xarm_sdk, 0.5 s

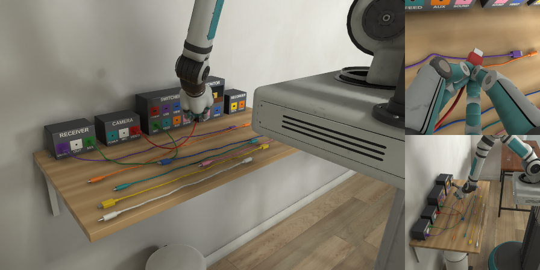R 591 -14 1022, 52 -49 -70, -82 -53 -23, 5, tips 0 -11 146, 2 -1 147, 6 8 147, -5 9 145, -10 -6 145. Base. Camera -161 588 1336, 71 -59 -38, -63 -77 1
arm.set_servo_cartesian([591.2, -14.1, 1022.0, -161.6, -42.1, -69.8])
arm.set_gripper_position(26)
arm.move_thumb(0.0, -10.9, 145.6)
arm.move_index(2.2, -1.0, 147.0)
arm.move_middle(6.4, 8.4, 146.8)
arm.move_ring(-4.6, 8.7, 145.1)
arm.move_little(-10.1, -5.8, 144.9)
base.move(0.0, 0.0, 0.0)

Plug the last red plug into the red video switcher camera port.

arm.set_servo_cartesian([623.7, 28.7, 1030.4, -160.5, -42.0, -45.7])
arm.set_gripper_position(111)
arm.move_thumb(0.0, 11.6, 129.6)
arm.move_index(-30.3, 9.4, 117.5)
arm.move_middle(-14.6, -19.6, 117.8)
arm.move_ring(12.4, -16.8, 120.1)
arm.move_little(17.4, 6.7, 120.9)
base.move(0.1, 0.0, 0.0)
